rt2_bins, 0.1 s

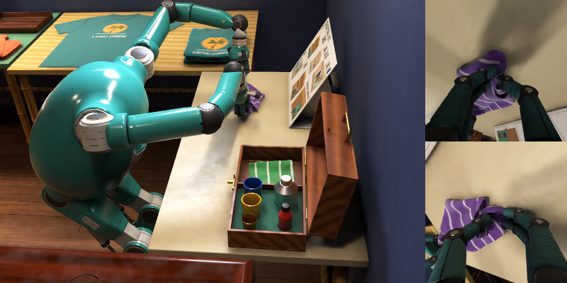R 490 251 825, 13 42 -90, -26 -86 -44, 19, tips 0 -17 146, 12 19 147, -12 19 147. L 447 457 839, 0 -26 -97, 81 56 -15, 0, tips 0 5 146, 12 -4 146, -12 -7 147. Base. Camera 640 -1384 1825, -14 81 -57, 99 13 -6

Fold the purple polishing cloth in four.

0 128 127 131 142 123 128 208 128 128 128 128 126 128 128 128 128 128 128 128 128 128 128 255 128 128 128 128 128 128 128 128 128 128 128 128
